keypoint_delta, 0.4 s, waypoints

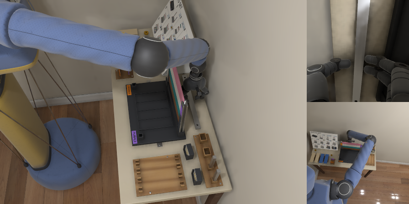R 203 1190 873, 0 100 0, -99 0 -14, 33, tips 0 -29 158, 15 27 160, -15 27 160. Base. Camera 2066, 0 81 58, 100 0 0

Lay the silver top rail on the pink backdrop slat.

R499516499501500501501500501t500501500i500500500m500500500 B500500500
